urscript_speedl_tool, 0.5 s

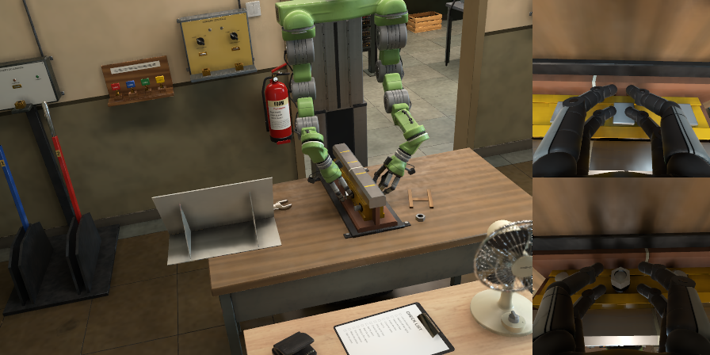R 184 1016 1658, 42 91 7, -17 0 99, 48, tips 19 -32 147, 18 32 147, -18 32 147, -18 -32 147. L 327 1037 1685, -58 81 -10, 16 0 -99, 11, tips 18 14 147, 18 -14 147, -18 -15 147, -18 14 146. Base. Camera 1099, -6 48 87, 99 12 0

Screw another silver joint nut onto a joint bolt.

speedl(in_tool([-0.001, 0.020, 0.002, 0.00, 0.00, 0.00]), a=5) # right
rq_move(182) # right
set_thumb([0.000, 0.013, 0.000]) # right
set_index([0.000, -0.013, 0.000]) # right
set_middle([0.000, -0.011, 0.000]) # right
set_ring([0.000, 0.010, 0.000]) # right
speedl(in_tool([0.000, 0.000, 0.000, 0.00, 0.00, 0.00]), a=5) # left
rq_move(232) # left
set_thumb([0.000, 0.000, 0.000]) # left
set_index([0.000, 0.000, 0.000]) # left
set_middle([0.000, 0.000, 0.000]) # left
set_ring([0.000, 0.000, 0.002]) # left
set_base([0.000, 0.000, 0.000])
